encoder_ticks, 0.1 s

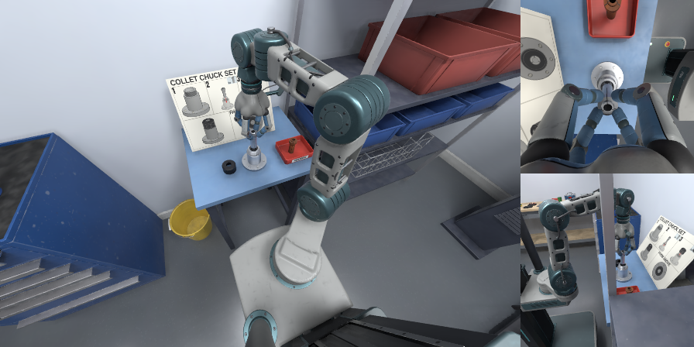R joints 48 -67 0 93 -1 87 -116, 478 -17 173, 0 0 -100, -72 70 0, 27, tips 0 -21 156, 23 0 156, 0 24 157, -23 0 156. Torso joints 490. Camera 8 137 602, 54 -21 -81, -36 -93 0
2590,1291,2047,3107,2041,3037,726,27,0,-21,156,23,0,156,0,24,157,-23,0,156,490

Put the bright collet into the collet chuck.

2599,1279,2051,3146,2050,2994,720,12,0,6,140,-17,0,127,0,-18,126,18,0,126,490
